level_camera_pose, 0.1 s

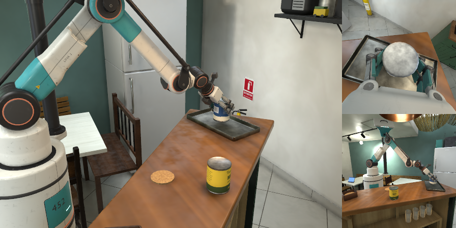R 234 509 1358, 52 69 50, 69 0 -72, 74. Camera 594, 0 37 93, 100 0 0
R559627590552569550569500428074

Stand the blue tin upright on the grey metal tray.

R558629589552569550569500428064
